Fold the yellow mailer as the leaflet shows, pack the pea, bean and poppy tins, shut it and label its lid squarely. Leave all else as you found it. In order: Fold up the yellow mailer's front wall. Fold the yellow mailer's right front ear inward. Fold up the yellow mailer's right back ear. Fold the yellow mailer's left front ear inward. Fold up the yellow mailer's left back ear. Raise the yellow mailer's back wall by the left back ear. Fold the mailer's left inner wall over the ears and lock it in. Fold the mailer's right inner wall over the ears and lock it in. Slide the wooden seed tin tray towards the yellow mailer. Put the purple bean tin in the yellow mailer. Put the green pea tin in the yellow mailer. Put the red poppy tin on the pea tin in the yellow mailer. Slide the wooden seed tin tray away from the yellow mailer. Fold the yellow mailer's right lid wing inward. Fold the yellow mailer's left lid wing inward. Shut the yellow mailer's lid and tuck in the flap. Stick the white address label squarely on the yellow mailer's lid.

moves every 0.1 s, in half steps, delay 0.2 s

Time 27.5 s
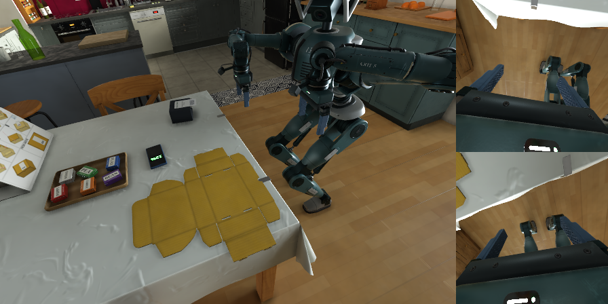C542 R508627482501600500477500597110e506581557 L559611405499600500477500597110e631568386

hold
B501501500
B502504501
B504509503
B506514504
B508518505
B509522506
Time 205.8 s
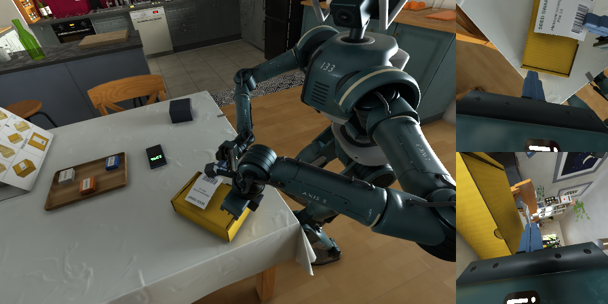C542 R476633370447500415500400500000e511605487 L492627334471594518552500585000e576584295

R497508506 L478506515497500497500
R498514509 L457512529497500494500
R497518506 L448516536497500494500
R499518501 L448518536495500493500
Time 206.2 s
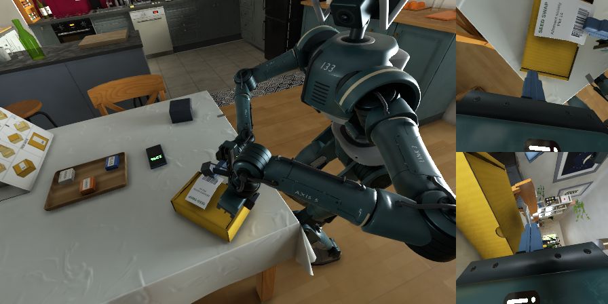C542 R476634371447500415500400500000e511606488 L487629337473595517553499585000e569588297

R500518500504500498500 L448516536494500495500
R500518500511500494500 L448516536496500496500
R501516501515500489500 L448516536497500494500
R501512501518500489500 L449518535497500494500
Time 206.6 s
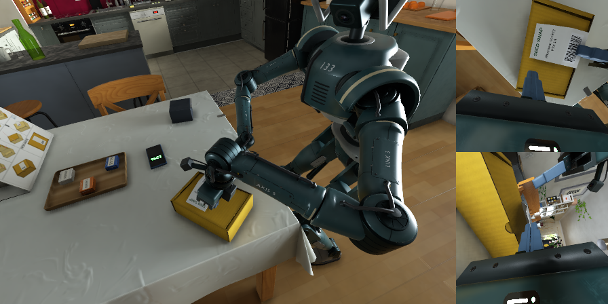C542 R476639371447505415498400496000e511607488 L476633345478597514553500585000e553594304

R501508499519500488500 L456526530496500496500
R501504499521500486500 L463532526496500496500
R500504500514500491500 L478530515
L490522508
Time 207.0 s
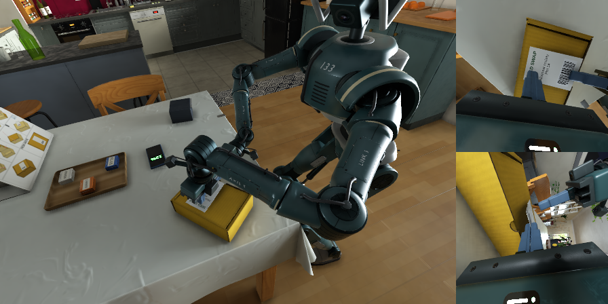C542 R476641372448522417488402482000e508596485 L466638352483598511553500585000e540598313

L497518503
L500516500
hold
hold
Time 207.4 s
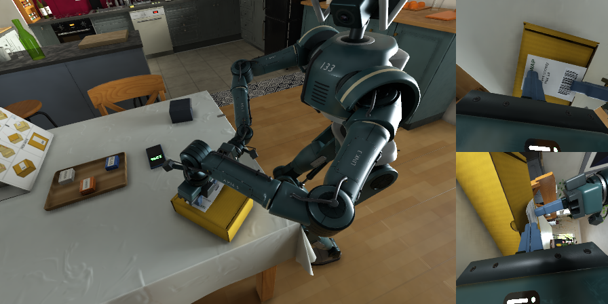C542 R476641372448524418487403480000e508595485 L464642353482598511553500585000e540599314

hold
R500500500500500500510
R500500500500500500509
hold
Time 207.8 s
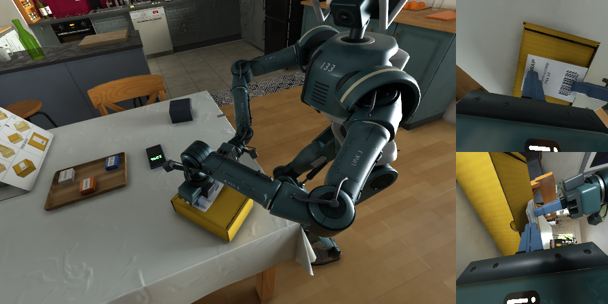C542 R476641372448524418487403480002e508595485 L464642353482598511553500585000e540599314

hold
R503498506 L499506499
R509496514 L499508499
R514496526e497482521 L500508497
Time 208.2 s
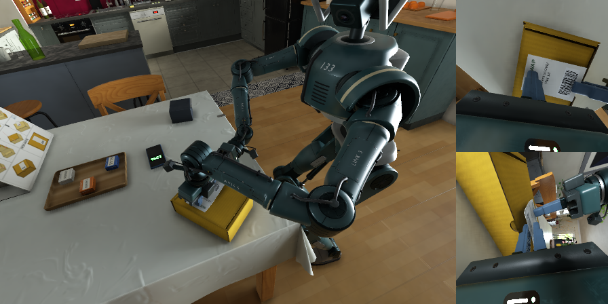C542 R477641372449524418487403480008e508595485 L464642353482598511553500585000e540599314

R522498541e497482536
R523508537507500495500e498482528
R515526522519500488500
R506536508522500488500
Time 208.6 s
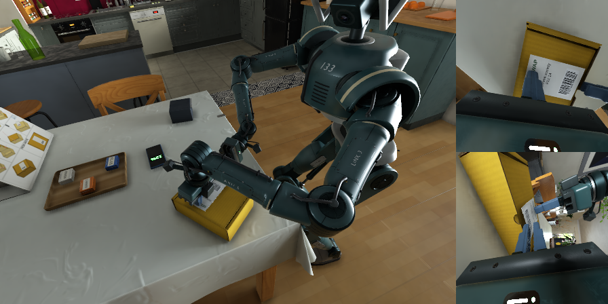C542 R481641379449526418486404478008e507591491 L464642353482598511553500585000e540600314

R500534497512500492500
R494522495
R496510496
hold
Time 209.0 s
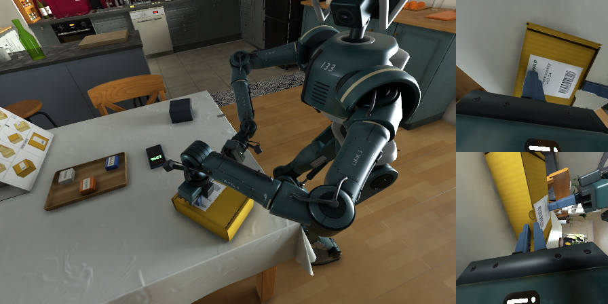C542 R481647380451537421480407469009e507588488 L464642353482598511553500585000e540599314

hold
L507508507
L514510518
L523510532
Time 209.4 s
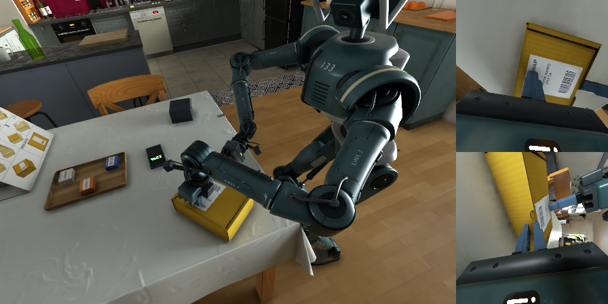C542 R481647380451537421480407469009e507588488 L464642353482598511553501585000e540599314

R499504499 L527510541
L529510545
L530510547
L530510547
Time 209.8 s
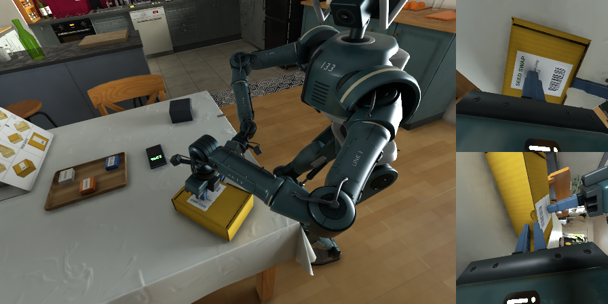C542 R481647380450537421480407469008e507588488 L469643360481598510553501585000e540601314

L530510547e497504503
L527510544e496504504
L525510541e496506504
L514510526
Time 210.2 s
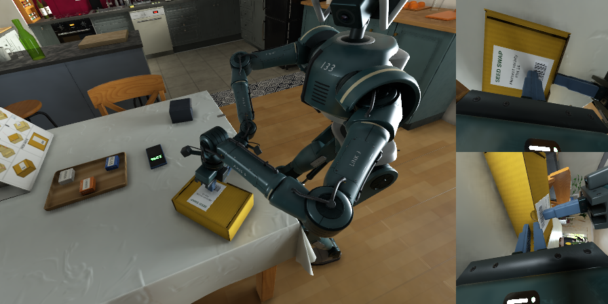C542 R481647380451537421480407469008e507588488 L475643369482598510553501585000e539601315

L508510512
hold
hold
R498488528500500500505 L515476495501500499510
R493472558500498500517 L533446487501500499516
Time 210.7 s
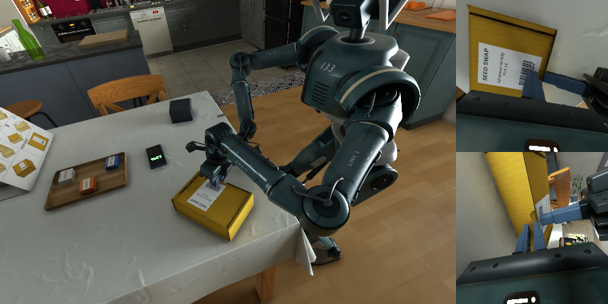C542 R481647380451537421480407468008e507588488 L476643372482598510553501585000e539601315

R470452565e504454566 L555440472
R446440556500500500516 L577458460500500500516
R434436551 L587470452
R434436554500500500516 L589470454501500499514
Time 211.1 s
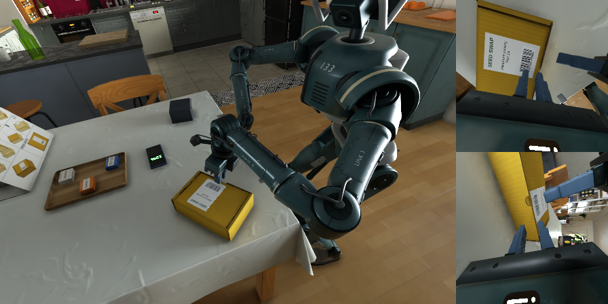C542 R477640391451537421480407468029e508579501 L486634368482598511553500585020e547596308

R433434555 L589470456
R439438549 L590470455500500500514
R463462529 L590470455499502499500
R489488509 L583472459
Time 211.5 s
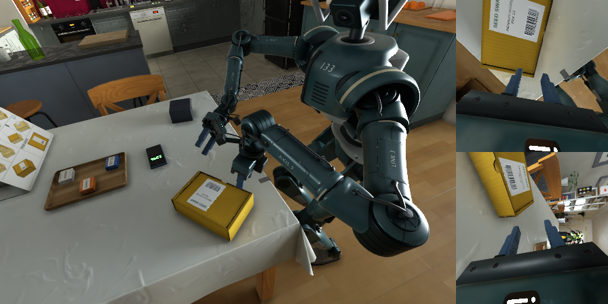C542 R462625403451537421480407468050e511569511 L505627358482598511553500585043e568588297

L551484474
L517494491
hold
hold
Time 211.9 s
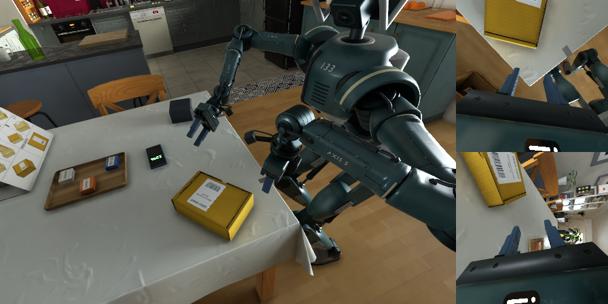C542 R459622405451537421480407468050e512568512 L520622352482598511553501585050e583580295

hold
hold
hold
hold
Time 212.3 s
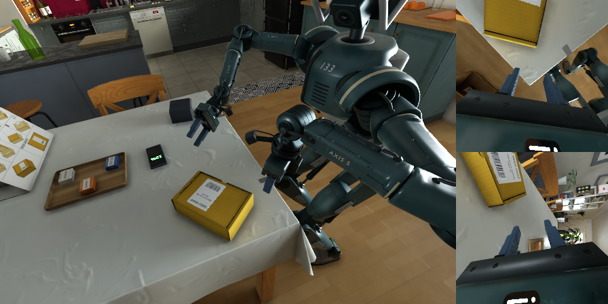C542 R459622405451537421480407468050e512568512 L520622352482598511553500585050e582580295

hold
hold
hold
hold
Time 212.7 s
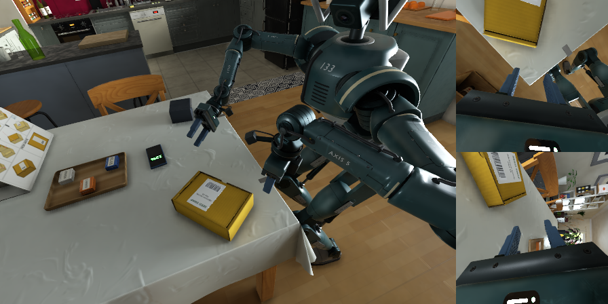C542 R459622405451537421480407468050e512568512 L519622352482598511553500585050e582580295

hold
hold
hold
hold
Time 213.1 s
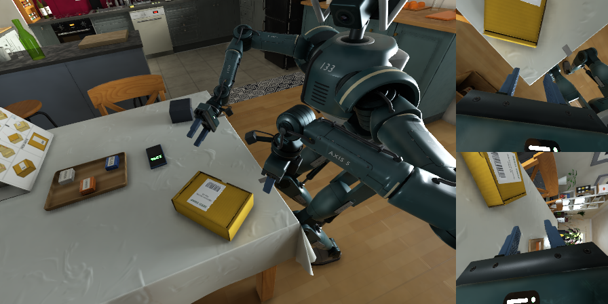C542 R459622405451537421480407468050e512568512 L519622352482598511553500585050e582580295

done
